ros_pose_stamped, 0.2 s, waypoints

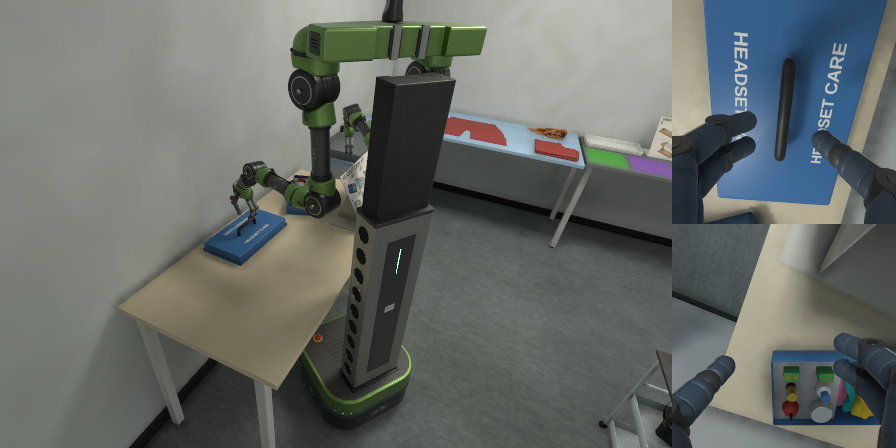R 640 -269 233, 0 0 -100, -90 43 1, 80, tips 0 -49 146, 12 48 147, -12 48 147. L 414 375 128, 0 0 -100, 83 56 0, 45, tips 0 31 146, 12 -30 146, -12 -30 147. Base. Camera -942 742 1014, 71 -43 -56, -49 -87 6
right_pose: {position: {x: 0.6404, y: -0.2691, z: 0.2328}, orientation: {x: 0.536, y: -0.844, z: -0.002, w: 0.002}}
right_gripper: {position: 0.0800}
right_thumb: {thumb_x: 0.0000, thumb_y: -0.0491, thumb_z: 0.1456}
right_index: {index_x: 0.0115, index_y: 0.0479, index_z: 0.1466}
right_middle: {middle_x: -0.0115, middle_y: 0.0481, middle_z: 0.1469}
left_pose: {position: {x: 0.4140, y: 0.3753, z: 0.1277}, orientation: {x: -0.467, y: -0.884, z: 0.000, w: 0.002}}
left_gripper: {position: 0.0447}
left_thumb: {thumb_x: 0.0000, thumb_y: 0.0314, thumb_z: 0.1456}
left_index: {index_x: 0.0115, index_y: -0.0302, index_z: 0.1464}
left_middle: {middle_x: -0.0115, middle_y: -0.0305, middle_z: 0.1469}
base: {forward: 0.0000, left: 0.0000, turn_left: 0.000}

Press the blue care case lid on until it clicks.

right_pose: {position: {x: 0.6406, y: -0.2693, z: 0.2324}, orientation: {x: 0.536, y: -0.844, z: -0.002, w: 0.002}}
right_gripper: {position: 0.0804}
right_thumb: {thumb_x: 0.0000, thumb_y: -0.0496, thumb_z: 0.1454}
right_index: {index_x: 0.0115, index_y: 0.0482, index_z: 0.1466}
right_middle: {middle_x: -0.0115, middle_y: 0.0485, middle_z: 0.1467}
left_pose: {position: {x: 0.4142, y: 0.3748, z: 0.1002}, orientation: {x: -0.447, y: -0.895, z: 0.000, w: 0.001}}
left_gripper: {position: 0.0444}
left_thumb: {thumb_x: 0.0000, thumb_y: 0.0315, thumb_z: 0.1455}
left_index: {index_x: 0.0115, index_y: -0.0306, index_z: 0.1468}
left_middle: {middle_x: -0.0115, middle_y: -0.0306, middle_z: 0.1468}
base: {forward: 0.0004, left: -0.0006, turn_left: 0.000}
